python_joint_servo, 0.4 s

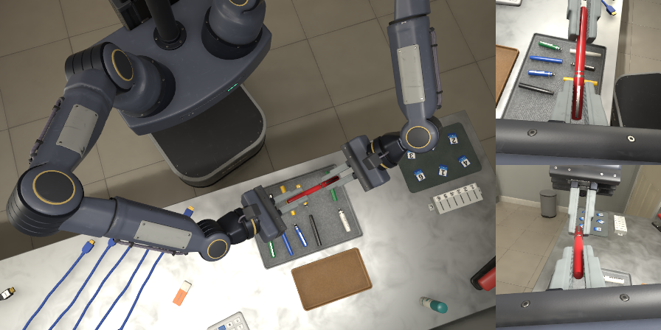R joints 24 51 31 97 52 42 40, 530 2 187, 16 95 -25, 98 -11 19, 11. L joints 19 49 29 75 6 66 82, 544 81 177, -13 -72 -68, -98 17 0, 12. Torso joints 494. Base. Camera 538 -151 1011, -16 12 -98, 58 81 0
right.servo_j([0.414, 0.888, 0.540, 1.685, 0.902, 0.732, 0.696])
right.gripper.move(0.011)
left.servo_j([0.323, 0.855, 0.510, 1.313, 0.097, 1.158, 1.428])
left.gripper.move(0.012)
torso.move(0.494)
base.move(0.000, 0.000, 0.000)

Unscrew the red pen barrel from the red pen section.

right.servo_j([0.548, 0.967, 0.748, 1.686, 0.668, 0.633, -0.055])
right.gripper.move(0.000)
left.servo_j([0.324, 0.855, 0.511, 1.312, 0.097, 1.161, 1.427])
left.gripper.move(0.000)
